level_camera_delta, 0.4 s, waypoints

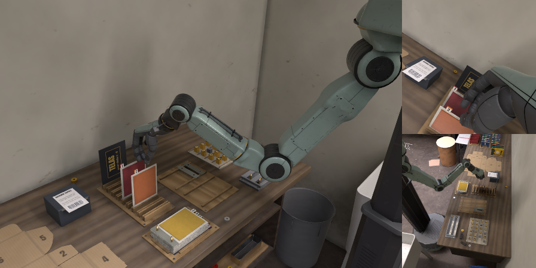R -174 683 1063, -12 99 -7, -75 -5 66, 7, tips 19 43 148, 31 69 150, 8 69 150, -13 48 80. Base. Camera 899, 2 48 88, 100 -3 0

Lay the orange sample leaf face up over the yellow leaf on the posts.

R498555504500504501501t500500500i500500500m500501501r500500501 B500500500
